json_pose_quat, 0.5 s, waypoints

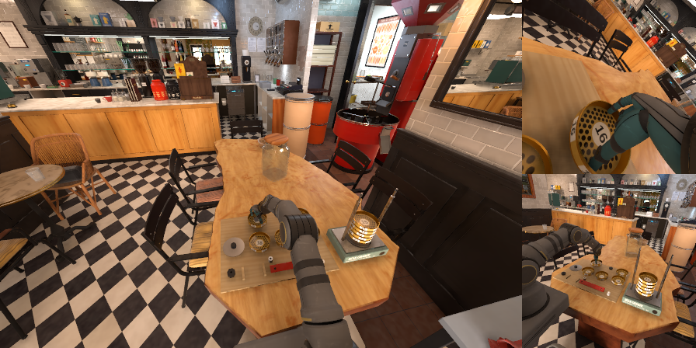R 678 35 54, 0 0 -100, 92 39 0, 51, tips 4 -6 103, 16 78 105, 5 37 62. Base. Camera 28 141 788, 81 -17 -56, -20 -98 0
{"arm": {"position": [0.678, 0.035, 0.054], "rotation": [0.001, 0.550, 0.835, 0.001], "gripper": 0.051, "thumb": [0.004, -0.006, 0.103], "index": [0.016, 0.078, 0.105], "middle": [0.005, 0.037, 0.062]}, "base": [0.000, 0.000, 0.000]}

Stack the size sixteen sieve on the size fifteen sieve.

{"arm": {"position": [0.600, -0.050, 0.113], "rotation": [-0.001, 0.590, 0.807, 0.000], "gripper": 0.081, "thumb": [0.003, -0.027, 0.092], "index": [0.017, 0.097, 0.099], "middle": [0.005, 0.037, 0.063]}}
